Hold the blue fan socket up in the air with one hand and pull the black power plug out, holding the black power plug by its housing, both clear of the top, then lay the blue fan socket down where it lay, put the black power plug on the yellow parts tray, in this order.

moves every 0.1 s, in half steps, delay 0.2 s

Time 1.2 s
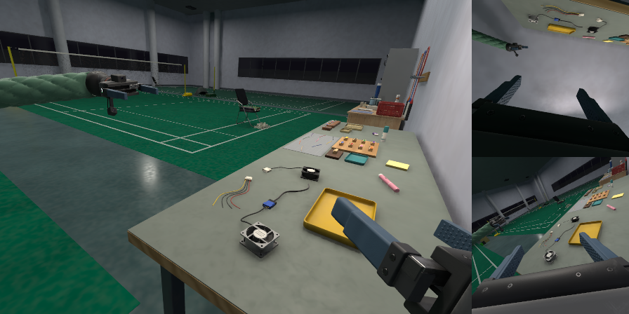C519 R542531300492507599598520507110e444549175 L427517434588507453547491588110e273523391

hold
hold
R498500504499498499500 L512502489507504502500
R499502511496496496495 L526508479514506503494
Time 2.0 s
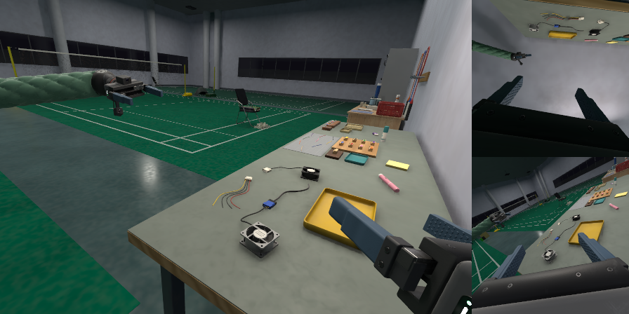C519 R542532303488511599598517510101e448548175 L435520428584518449554479582100e279522396

R499508528491490490500 L557524459535514509500
R499510531489490488495 L557526459535516509496
R500510533488488487500 L557526459535516509500
R500510530489488488496 L556524460532514509495
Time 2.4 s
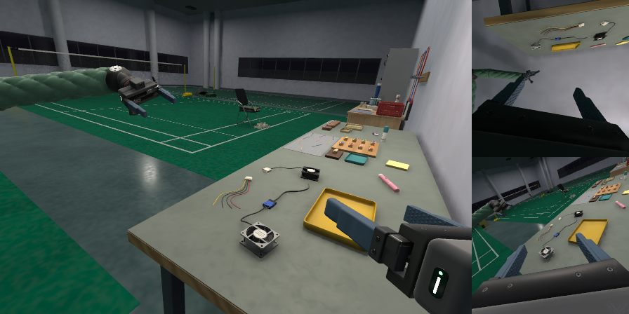C519 R542535310482520596598510516092e457546177 L448527420577536447564464568092e290521402

R500508533489488488500 L557524459534514510500
R499510531488488487495 L558524460535516509496
R500508533488490487500 L557524461535516509500
R500510533489490488495e547492528 L557526461535516509496
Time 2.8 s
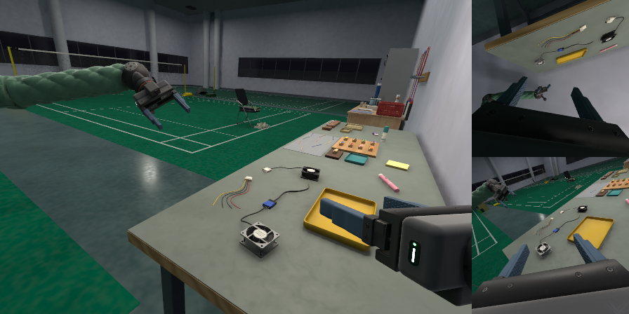C519 R543538317476529592597503525083e467543179 L461533411568553449573453549083e303520408

R500510533489488488500e547492530 L557524461534514507500
R499510531489488488496e548490529 L555524463534514507496
R499508531488488487500e548488529 L555524463535514509500
R497508532488488487495 L557522464535516509495
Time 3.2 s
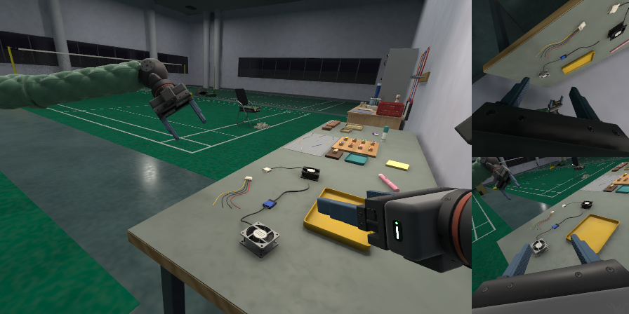C519 R543541324471539587594497533074e476541183 L474539403559569458581448528075e317520412

R499508531488490487500 L555522466534516507500
R500510533489490488495 L557522464534514507496
R500508533489488488500 L557522464535514509500
R500508533486488488496 L555522466534514510496
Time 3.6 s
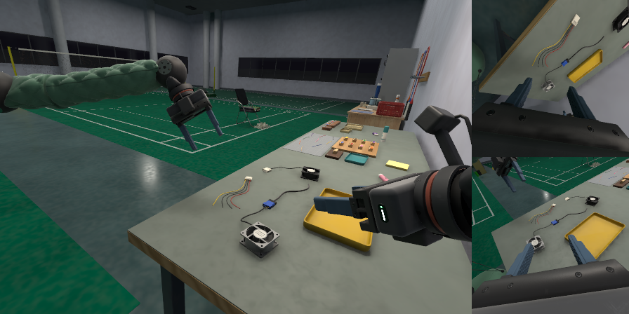C519 R544544331468549581591491541064e485538188 L487545395550581471586449505066e335518413

R500508533488488487500 L558522466535516509500
R500508533489490488495 L557520467534516507496
R497508532489488488500 L557520464534516507500e594482493
R499508531488488487495 L557520464534514507496e595480489
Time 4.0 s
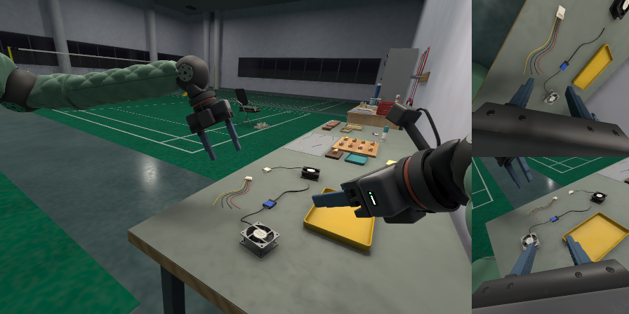C519 R544546339466559573586488550055e493535194 L500550388542590487588456482058e353516412

R501510531488490487500 L557518467535514509500
R501508531489490488496 L557518467534516507496
R500506533489488488500 L555522471534516507500
R500508530489488488496 L549528477534514507496
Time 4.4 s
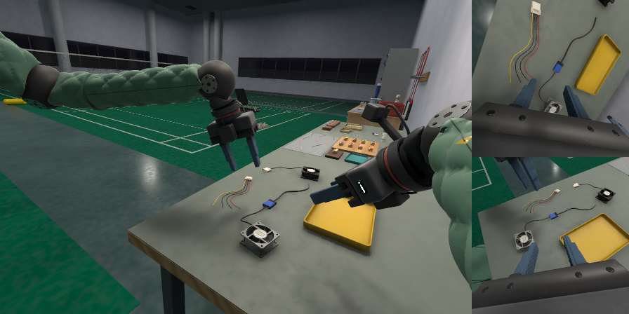C519 R545549346466568565580485558046e500532202 L514555381536593506587469462050e371512409

R499506531489490488500e523492552 L543536485535514509500e576480474
R499506525491492490500e519494550 L534544499534514507496e566482477
R500504521492492491500e517494542 L525552512531514507500e551490478
R499502517493494493496 L515556519528514507500e541496476
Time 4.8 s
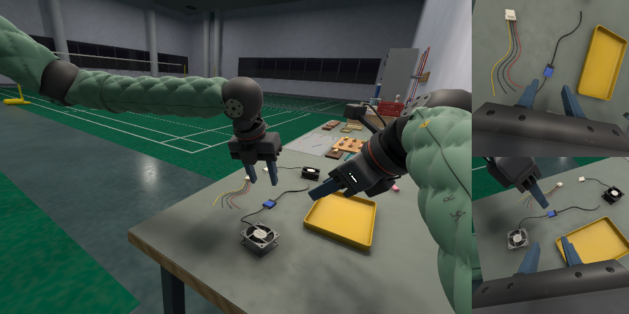C519 R546552352467575557574483566042e505530210 L524564378532591526584486447042e386509405

R498500513495496494500 L509546516524512505500e532498479
R497500511496496496500 L504532513517508504500e525500483
L501514507e517500489
L499502501503500500497
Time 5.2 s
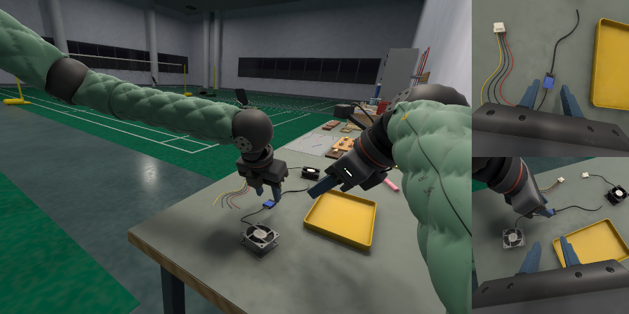C519 R546553355468579552570483569038e508529214 L527575382531587539579500439042e391508402

R497498500 L499496499501500499497
hold
hold
hold
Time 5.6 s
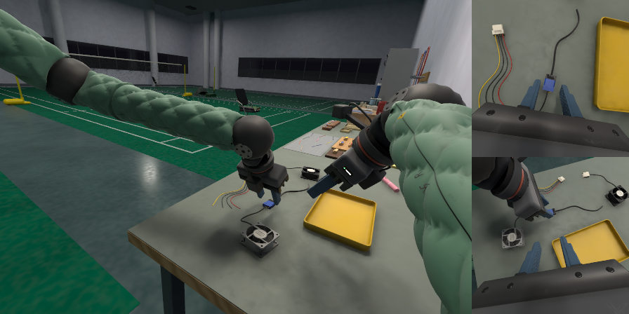C519 R546553356468579552570483569038e508529215 L527575382531586540579500438039e392508402

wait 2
R494494500 L496494498
R493492498 L494492500
hold
R497496500
hold
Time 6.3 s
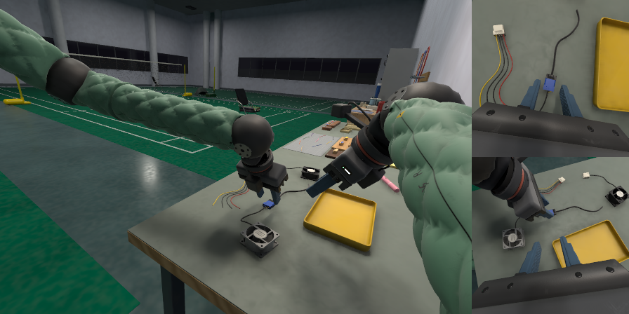C519 R545552356468579552570483569038e508529215 L527575382531586540579500438039e391508402

L499498499500500500497
L499500499500500500497
L499504501500502500500
L499506501
L499508501500502500500
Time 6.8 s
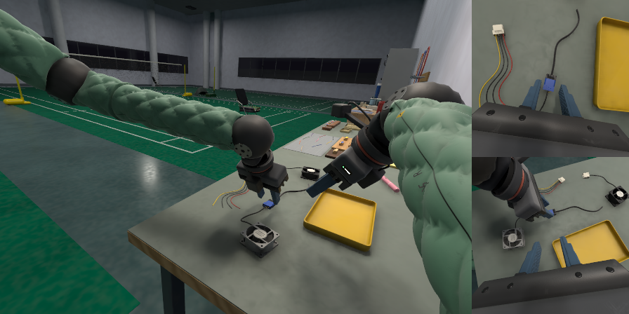C519 R545552356468579552570483569038e508529215 L527576382531586540578500438036e391508402

L499508501
L499508501500502500500
L499506501
L497506500
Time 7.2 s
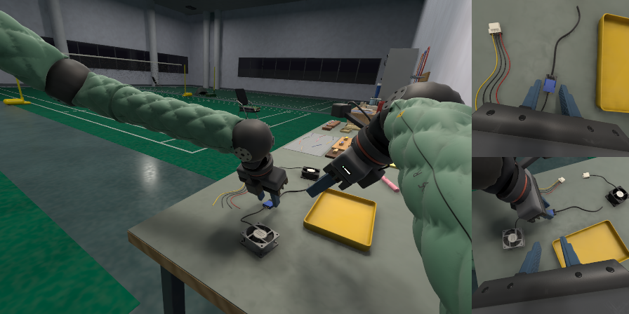C519 R545552356468579552570483569038e508529215 L527578382532586539578500437036e391509401

L497504500
L497504500
L497504500
L497504500
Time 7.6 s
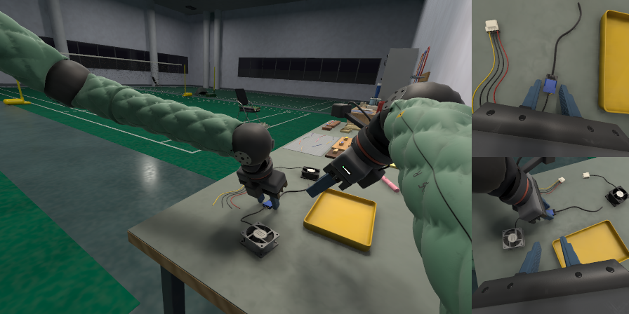C519 R545552356468579552570483569038e508529215 L527580383532586539577500437036e391509401

L497504500
L497496500
hold
hold
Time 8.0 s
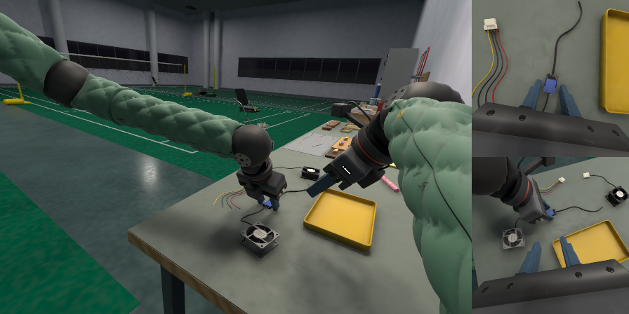C519 R545552356468579552570483569038e508529215 L527580383532586539577500437036e391510400

hold
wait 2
L497496500500500500464
hold
hold
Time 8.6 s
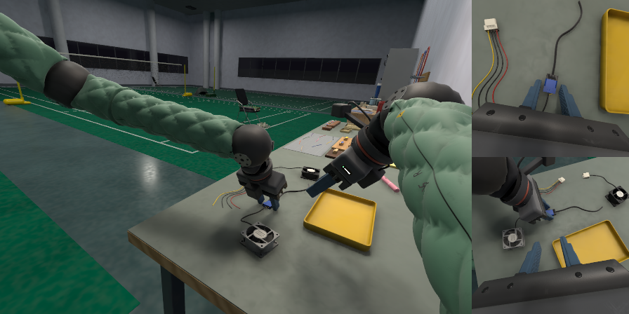C519 R545552356468579552570483569038e508529215 L527580383532586539577500437036e391510400

hold
hold
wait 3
R494496500 L497476497501506499500
R493498501500498500500 L496456496501514499500
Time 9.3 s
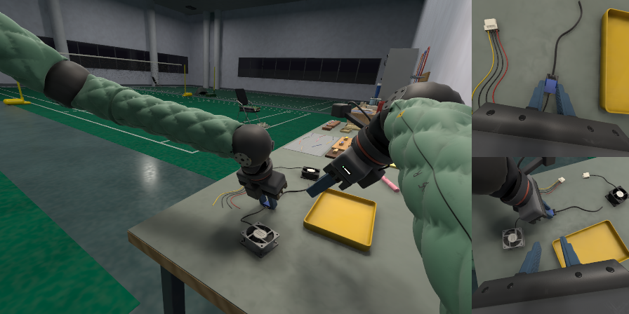C519 R545552356468579552570483569038e508529215 L527580383532586539577500437023e391510400

R491498502500496500500 L496450493503522500500
R490498504501496499500 L496456490504528499500
R488500505501496499500 L495464488506534497500e495472527
R488500505500496500500 L495474486506536500500e496472525
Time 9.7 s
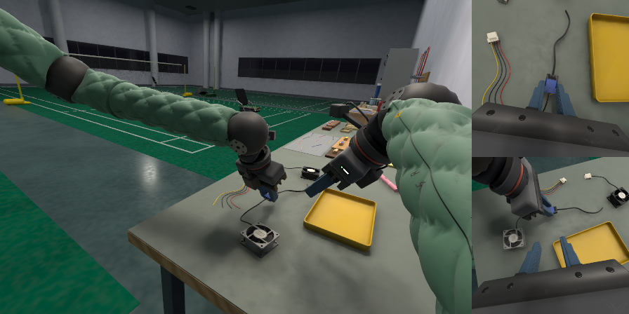C519 R544553356467579551568483571038e508529215 L527571381538585536567502426023e389506406

R488500505499494499500 L495478486506536500500e495476521
R487500506500494497500 L495480486504536499500e493478520
R485500508501494499500 L495478486506536497500e492476521
R481502509501492499500 L494478487506536497500e495476521
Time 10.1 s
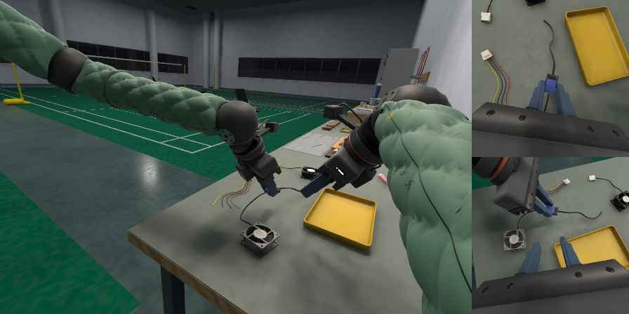C519 R542554358465579550565482573038e508529216 L527567378547584528545505411023e386500412

R481502509501492499500 L494482487506534500500e498476518
R481502509501490499500 L494486487506534500500e499476517
R481502509501490499500 L495488488504536499500e499474517
R483502508501492499500 L495492488504536499500e501474516
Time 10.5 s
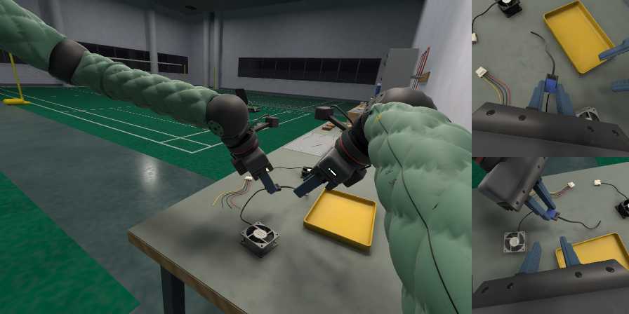C519 R539555360463579549560481577038e508530218 L526564375554582519520509402023e383494417

R483502508500492500500 L495492488506536497500e504472516
R483502508500492500500 L495492488506536497500
R484500506501494499500 L495492488506536500500
R486500505500494497500 L496492490506536500500
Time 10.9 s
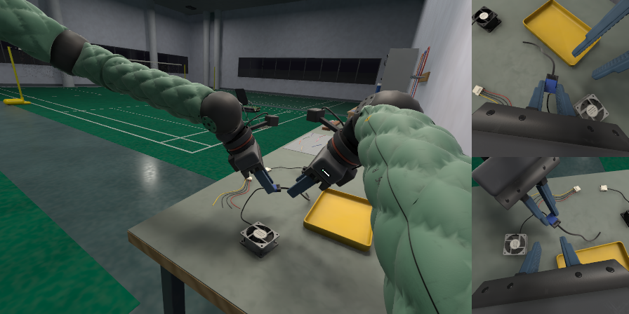C519 R535556362460579547555480581038e508530221 L525563373559581507493514401023e382488422

R487500504 L493494490506536500500
R488500505500496500500 L493494490504536499500
R490500504500496500500 L493494490504534499500
R493498504500496500500 L495494491504532499500e522460507
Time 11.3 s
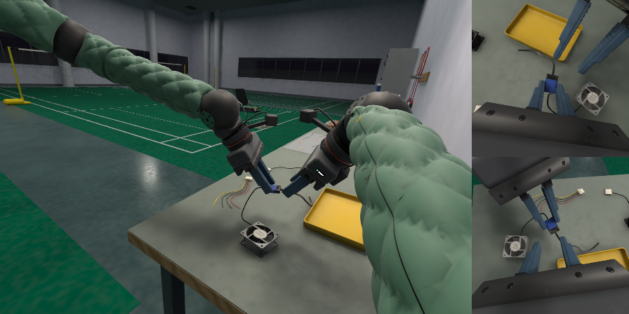C519 R533557363459579545552480583038e508530221 L525562371559581495468518407023e382481425

R494498503 L493494493504524499500
R493498501501498499500 L495494494503516500500
hold
L496496498500502500500
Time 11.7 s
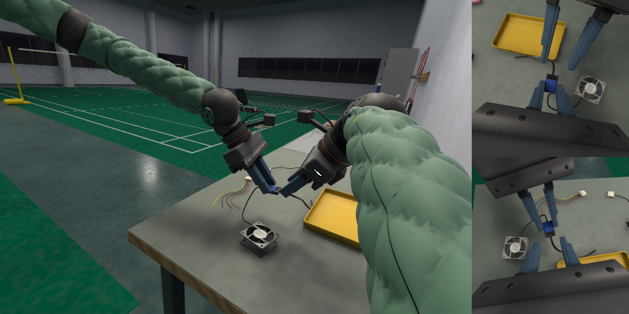C519 R532557363458579545551479584038e507530222 L524561369558581486451521415023e384475427

hold
hold
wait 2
R493506507500500500497
R485516514500500500496
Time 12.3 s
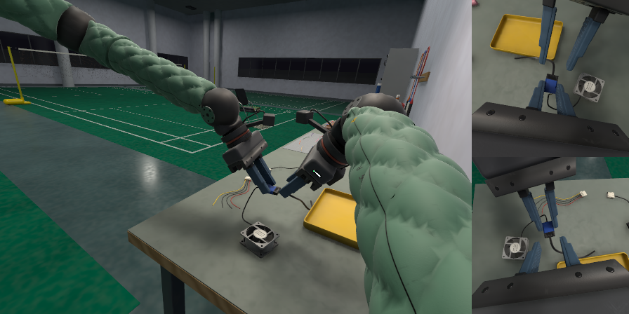C519 R532557363458579545550479584038e507530222 L524561369557581486450521416023e384474427

R481520515
R485518514
R491510508
hold
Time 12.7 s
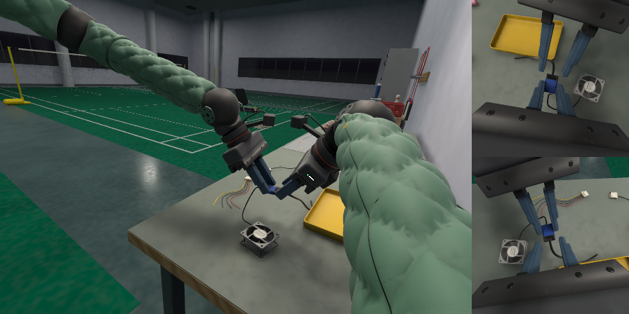C519 R530561366458579545550479584034e506532224 L524561369557581486450521416023e384474427

hold
R497496500500500500466
R497496500
hold
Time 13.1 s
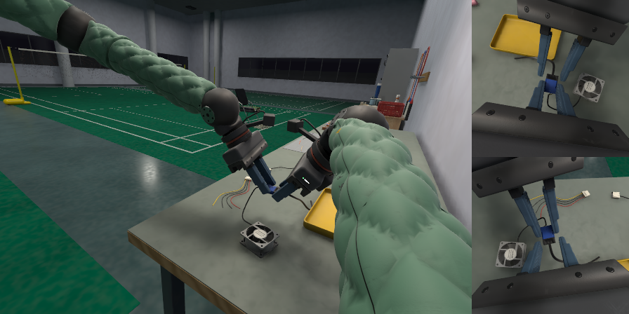C519 R529562367458579545550479584030e506532225 L524561369557581486450521416023e384474427

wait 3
R499496499 L496498498
R502496496 L494498500
R504496496 L491498502
R506494495 L490498504
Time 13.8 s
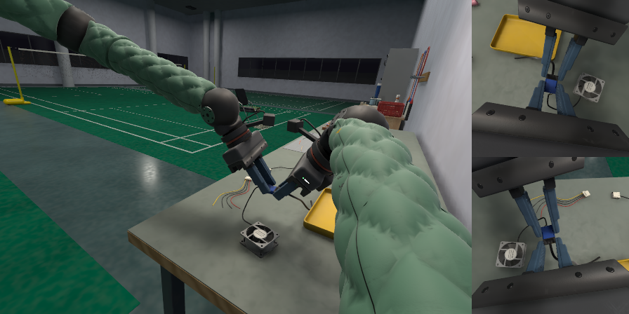C519 R529562366458579545550479584022e506532224 L524561369558580486450521416023e384474427

R510494493499500499500 L487498506
R513494491 L483498508
R517494489e502498511 L481500509
R520494487 L478500512
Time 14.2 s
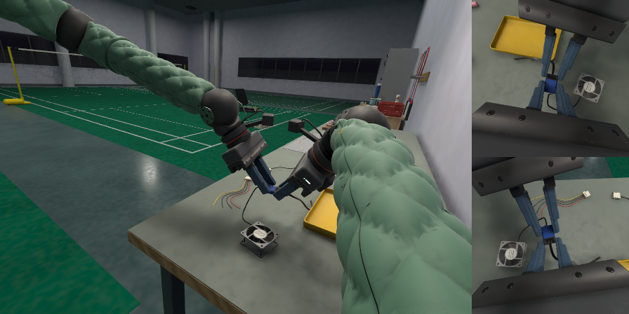C519 R529562366457579544550479584022e506532224 L524561369559580485450521416023e383475427

R519492488 L478498512
R510494491 L484496506
R509498492 L488498505
R507498493 L490498504
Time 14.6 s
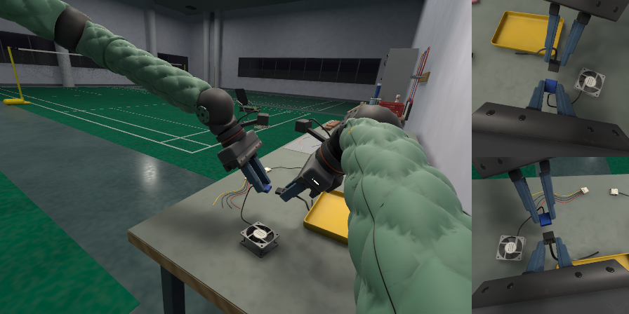C519 R533562364458579544550479584022e506531223 L521562371557581486450521416023e381474429

R503496497
hold
hold
hold
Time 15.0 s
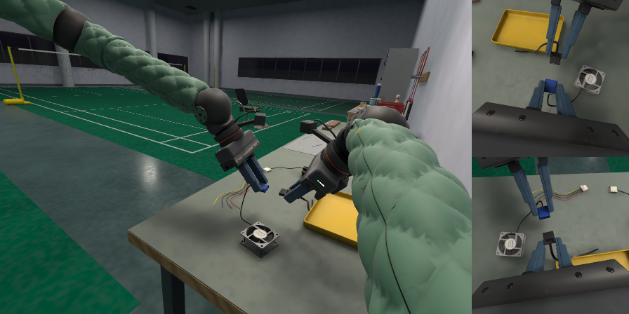C519 R535562363458579544550479584022e507531223 L520562372557581486450521416023e380474429

R503488500500508500500 L499498501500494500500
R511478503499516501500 L500498503497484500500
R517468506497524503500 L501498504497474500500
R524460508498532504500 L501498507496466498500
R527456508498536504500e497504514 L503500506494464500500e504540480
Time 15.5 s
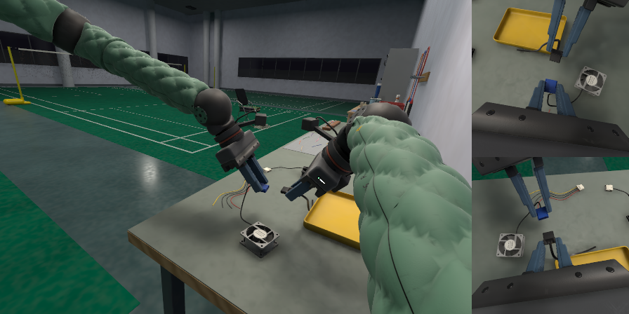C519 R536559364461579547557481580022e507530222 L520562372558581490457519412023e379478428

R529454508496538504500e498504518 L504502507494462500500
R529456508496538504500 L505498509494462500500
R529456508497540506500 L501502507494460500500
R529460508497540506500 L504500507494460500500
